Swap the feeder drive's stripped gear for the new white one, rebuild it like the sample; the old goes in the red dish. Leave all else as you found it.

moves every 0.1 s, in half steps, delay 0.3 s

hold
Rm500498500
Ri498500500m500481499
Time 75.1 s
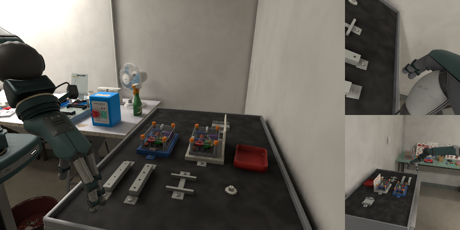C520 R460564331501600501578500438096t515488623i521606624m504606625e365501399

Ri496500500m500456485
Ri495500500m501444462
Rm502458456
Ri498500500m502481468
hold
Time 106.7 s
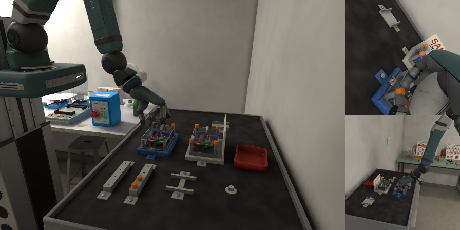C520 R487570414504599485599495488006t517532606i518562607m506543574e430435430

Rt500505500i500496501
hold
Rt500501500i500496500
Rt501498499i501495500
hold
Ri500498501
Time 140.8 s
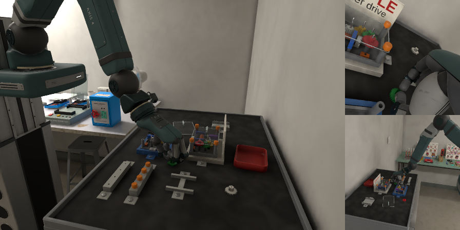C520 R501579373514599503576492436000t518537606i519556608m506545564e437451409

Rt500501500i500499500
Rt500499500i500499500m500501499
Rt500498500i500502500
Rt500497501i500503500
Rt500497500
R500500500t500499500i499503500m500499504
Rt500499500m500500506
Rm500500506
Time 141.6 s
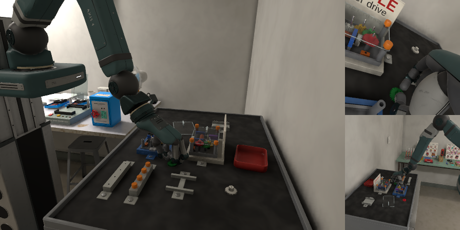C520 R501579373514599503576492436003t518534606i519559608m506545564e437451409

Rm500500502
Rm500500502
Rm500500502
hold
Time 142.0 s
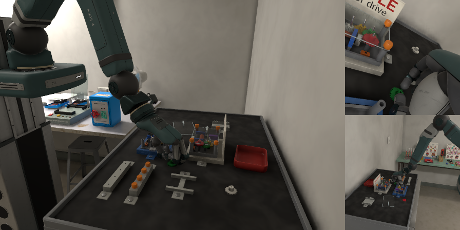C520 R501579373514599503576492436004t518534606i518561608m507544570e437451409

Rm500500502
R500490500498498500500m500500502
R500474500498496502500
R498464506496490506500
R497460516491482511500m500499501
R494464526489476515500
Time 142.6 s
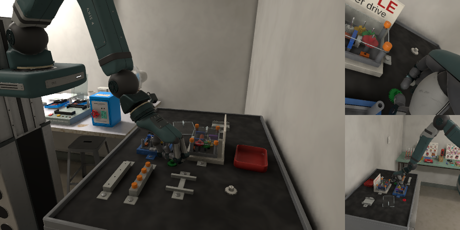C520 R501577373513599502577491437005t518533606i518561608m507544573e436450409

R490472535489474515500
R487484543489472515500
R485492547489470515500
R485498549489468515500
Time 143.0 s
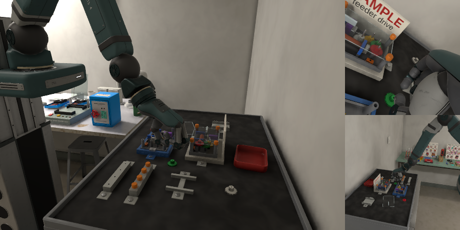C520 R500569377505600497586494449004t518533606i518561608m507543574e432444413

R487500549489468515500
R485504549489468513500
R487506549489468513500
R489516539491474511500
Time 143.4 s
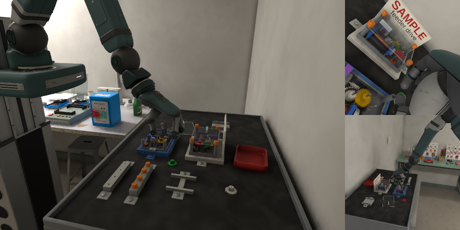C520 R496568388495599486596501473004t518533606i518561608m507543574e430439419

R495526520494486506500
R501530508
R502522502500498502500
R500512502
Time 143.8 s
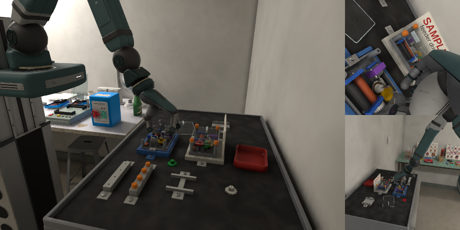C520 R493571395491597478599507490004t518533606i518561608m507543574e432439422

hold
hold
hold
Rt500504500i500495500
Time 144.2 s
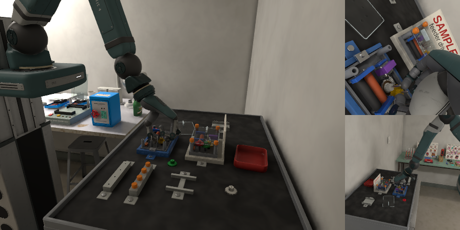C520 R493574396490597478599508491004t517533606i518561608m507543574e434441421

hold
Rt500504500i500495500
Rt500498500i500497500
Rt501500499i501498499
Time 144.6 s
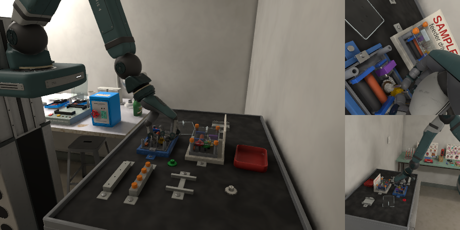C520 R493574396490597478599508491001t517535606i518559608m507543574e434441421

Rt501502497i501497497m500500497
Rt501505497i501497497
R500494500t501505498i501496498m500500497
R500486500m500500497
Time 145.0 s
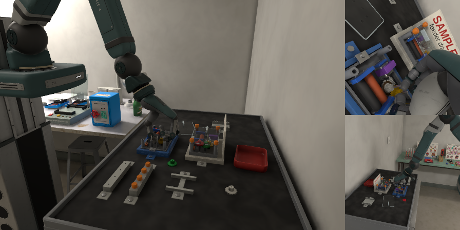C520 R493574396490597478599508491000t518535606i519556608m507543573e434441421

R500476500m500500497
R500468500t500504499i500495498m500500497
R500466500m500500497
R498474500
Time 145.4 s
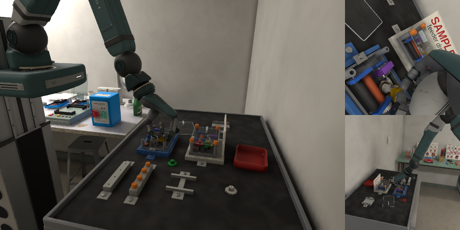C520 R493572396490597478599508491000t518536605i519556608m507543570e433440422

Rt501505498m500500497
R500498498
hold
Ri501495497m500501498
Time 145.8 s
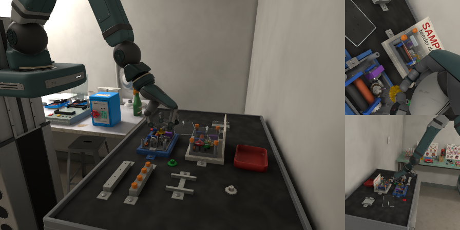C520 R493566396490597478599508491000t518536606i519555608m507543566e429436424

R492498497500502500500t500506497i501494497
R477494488500506500500
R456492475500510500500t500507497m500501499
R433496462500514500500t501507497
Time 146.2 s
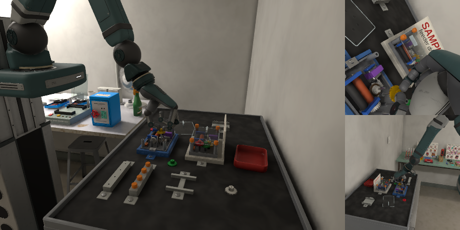C520 R493566395490597478599508491000t518536606i519555608m507544564e429436424

R423510455500518500500i501493496
R425532455500518500500
R439550464500516500500
R464554476
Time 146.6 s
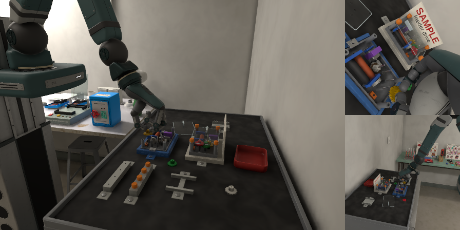C520 R480566388488597479598508481000t517536606i519555608m507545563e423433421

R481546487500504502500
R494532494
R498518498
hold
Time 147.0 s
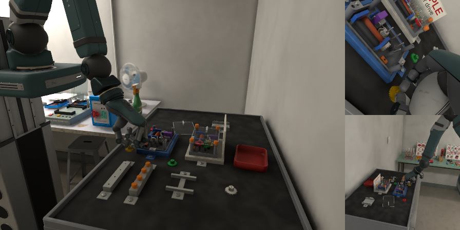C520 R471576383486597481596508473000t517536607i519555608m507545563e427439413

hold
Rt501505497i501495497
Rt500502499i500498499
Rt500499500i500501500
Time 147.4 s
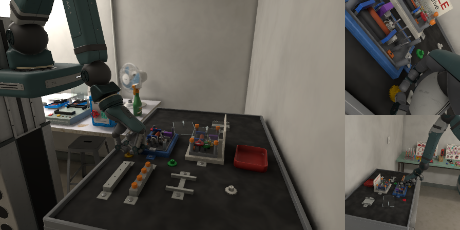C520 R471579383486597481596508473000t517536606i519555608m507545563e428440412

Rt500497500i500503500
Rt500495502i499504500
Rt500496500
Rt500499500i499503500m500499504
Rt500501499m500499506
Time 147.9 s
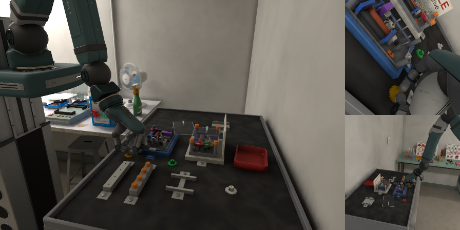C520 R471579383486597481596508473000t517535606i519556608m507545563e428440412

hold
Rm499500506
Rm499500506
hold
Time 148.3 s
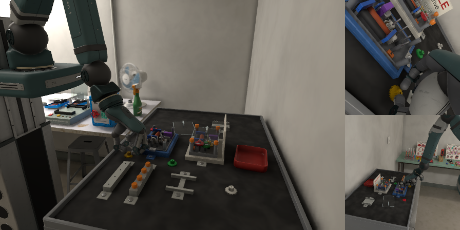C520 R471579383486597481596508473005t517533607i518560608m507544567e428440412

Ri500500499m500500502
R500498500m500500502
R500484500500502498500m500500501
R500464500504508496500
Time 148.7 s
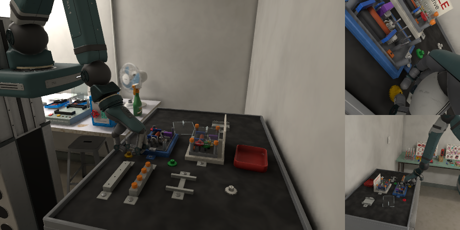C520 R471579383486597481596508473004t517533606i518561608m506544573e428440412

R502450502510518493500
R506446506513524489500
R517452511515526487500
R527462520517526487500
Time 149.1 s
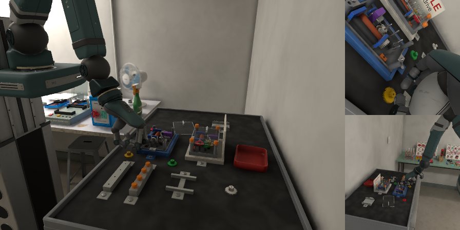C520 R471572383488598485594506467004t517533606i518561608m506543574e423436415

R536476528519522489500
R540490531519520489500
R542496533517520489500
R542500535517520489500
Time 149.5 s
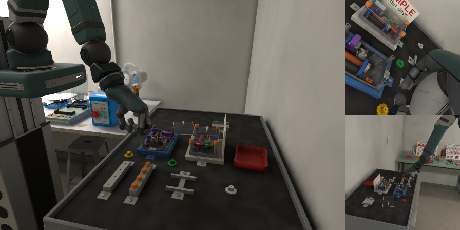C520 R476564387495600497588503452004t517533606i518561608m506543574e419432419

R542506535519520489500
R542510535519520489500
R536522530519522489500
R528536522517522489500
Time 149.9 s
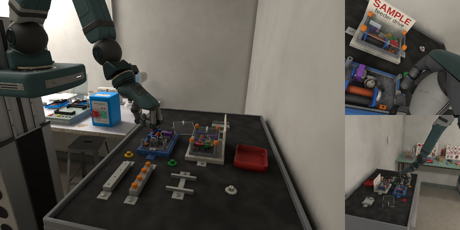C520 R485564395504599511580504440004t517533606i518561608m506543574e422432422

R515542513511516491500
R504542506506508496500
R500534502502504498500
R500522500
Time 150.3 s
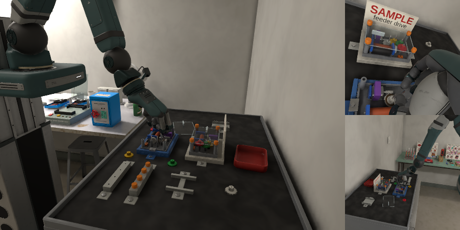C520 R493571401515596523569507428004t517533606i518561608m506543574e431438422

R500510500
hold
Rm500500501
hold
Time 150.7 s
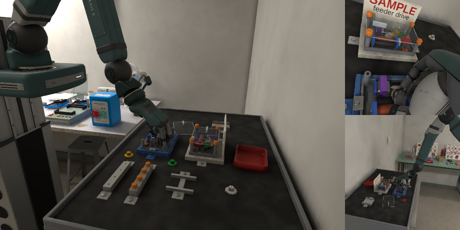C520 R493575401517596524568507427004t518534606i518561608m506543574e434442420

Rt500503501i501496500
Ri501495500
hold
Rt499500501i500495500
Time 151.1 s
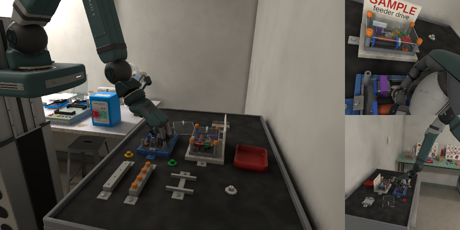C520 R493575401517596524568507427003t518534605i518561608m506543574e434442420

Rt499497500i500499500
Rt499499499i500498499m500500498
Rm500500497
Rt499501500i500498499m500500497
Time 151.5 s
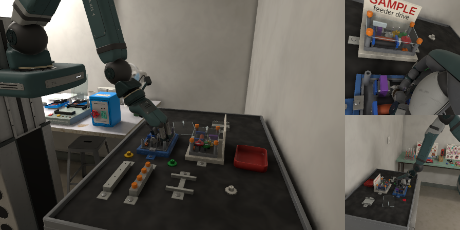C520 R493575401517596524568507427000t519536606i519556608m506543574e434442420

Rm500500497
Rm500500497
hold
Rm500500498
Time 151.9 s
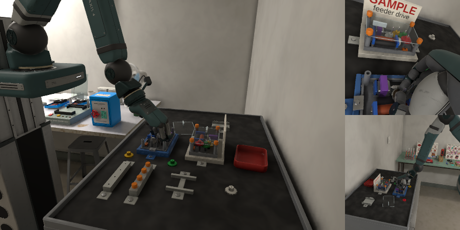C520 R493575401517596524568507427000t519536605i519556608m506543572e434442420

R500502500
R500498498
R500496498
R500494498
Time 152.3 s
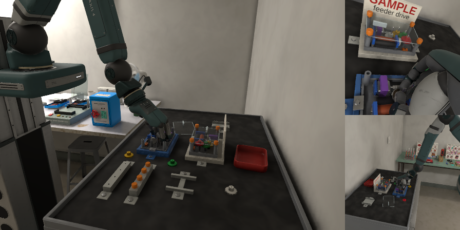C520 R493575401517596524568507427000t518536606i519556608m506544569e434442420

R500494500
Rt500502499
hold
hold
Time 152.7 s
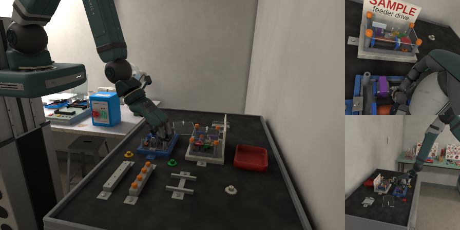C520 R493574401516596524568507427000t518535606i519555608m506543568e433441420

R500492500
R500482500
R500476500
R500472500
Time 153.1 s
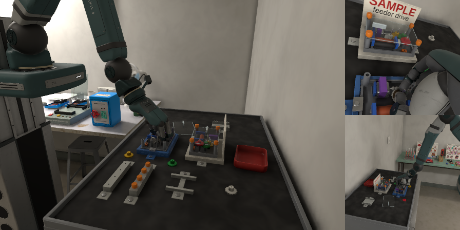C520 R493574401516596524568507427000t518535606i519555608m506543568e433441421

R500470500
R500474500
R500486500
R500496500
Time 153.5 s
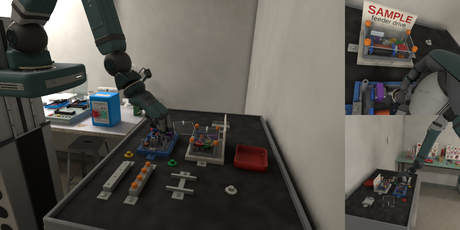C520 R493568401516596524568507427000t518535606i519555608m506543568e429437422

hold
hold
R500480500
R504460500500500502500
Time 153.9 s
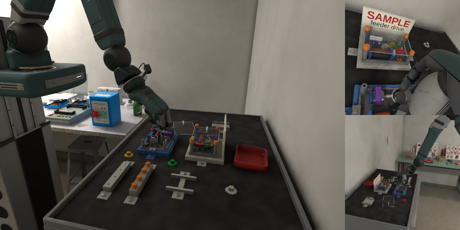C520 R493566401516596524568507427000t518535606i519555608m506543568e428435423

R520444495502500504500
R539438487502500506500
R567454477502498506500
R588478470502498506500
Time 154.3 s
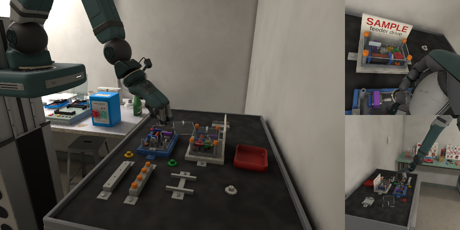C520 R494560401516596524568508427000t518535606i519555608m506543568e425433424

R598494467503498508500
R600500467503498508500
R598500467502498506500t501503499
R598500465502498504500i500498499m500500499
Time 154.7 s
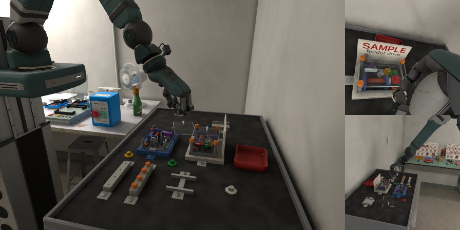C520 R512552394510596527568514428000t518536606i519555608m506543568e428436424

R598500465502498504500
R598504465502500504500t501504499i501497499m500501498
R592518468502500504500t501504498m500501498
R584536470502498506500i501496498m500501497
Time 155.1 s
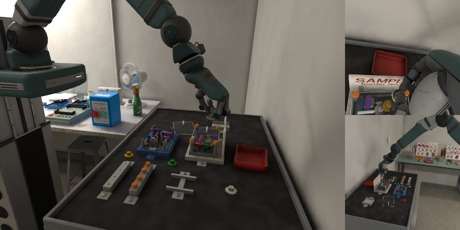C520 R533552387504596529568519430000t518536606i519556608m506543568e441449419

R561558480502498504500t500504498
R533572488502500502500
R514562495
R504546498500500500500
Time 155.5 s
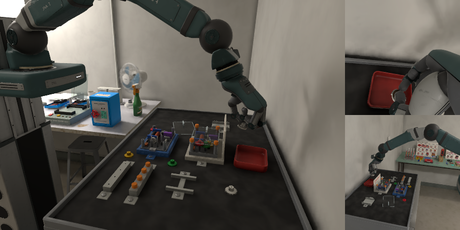C520 R550558382499595531568523431000t519536606i519556608m506545565e451466415

R502524498500500500500
Rt500503499i500497499
R500500500t500502499m500500501
Rm500499502
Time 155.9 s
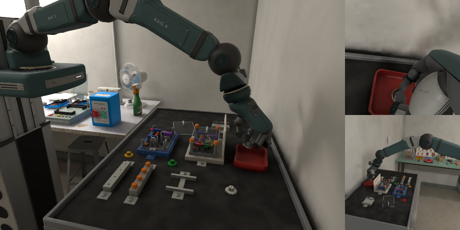C520 R552570381497595532568525431000t519536606i519556608m506545564e455480414

R500502502m500499503
R500510504
R501520508
R501526508500498500500
